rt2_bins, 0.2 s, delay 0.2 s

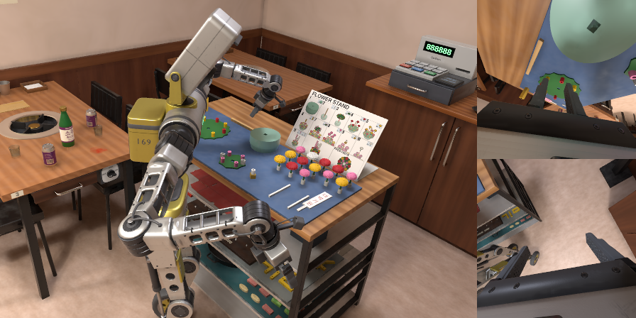R 363 -486 219, 37 21 -91, 49 -87 0, 110. L 309 590 164, -37 34 -87, -45 -88 -15, 32. Base. Camera 221 -1285 1000, 1 86 -51, 100 3 7

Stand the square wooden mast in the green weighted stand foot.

0 128 128 128 128 128 128 0 124 158 109 130 149 112 180 128 128 128
